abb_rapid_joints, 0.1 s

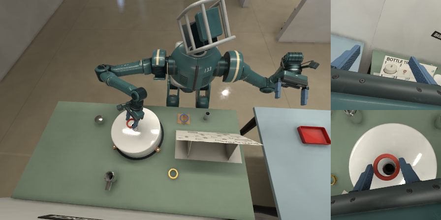R joints 100 76 -85 133 -107 104 98, 385 -356 958, 33 -34 -88, -72 -70 -1, 58. L joints 1 57 71 136 -89 89 22, 324 402 1159, 95 -19 -24, -16 -97 16, 110. Torso joints 298. Base. Camera 723 -113 1736, -48 -6 -87, -6 100 -3
T_ROB_R: MoveAbsJ [99.7,76.4,-85.0,133.1,-106.9,103.9,97.8], vmax, fine, tool0;
T_ROB_R: g_MoveTo 57.6;
T_ROB_L: MoveAbsJ [0.6,57.2,71.4,136.5,-89.2,88.5,21.7], vmax, fine, tool0;
T_ROB_L: g_MoveTo 110.0;
Set_torso [298.2];
Set_base [0.0,0.0,0.0];

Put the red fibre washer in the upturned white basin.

T_ROB_R: MoveAbsJ [98.2,76.8,-85.8,133.6,-108.5,102.5,98.3], vmax, fine, tool0;
T_ROB_R: g_MoveTo 48.2;
Set_base [-0.2,0.0,0.0];
